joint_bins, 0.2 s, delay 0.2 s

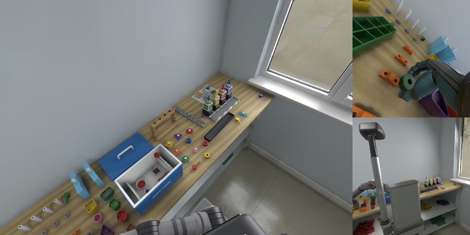R joints -59 61 1 61 -46 51 94, 434 454 15, 0 0 -100, 99 -13 0, 47, tips 13 9 105, 21 69 105, 5 70 106. Torso joints 582. Base. Camera 13 182 1059, 52 -44 -74, -70 -71 -6

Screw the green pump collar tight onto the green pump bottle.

128 128 128 128 128 128 128 111 128 129 128 128 126 128 128 126 128 128 128 128 128
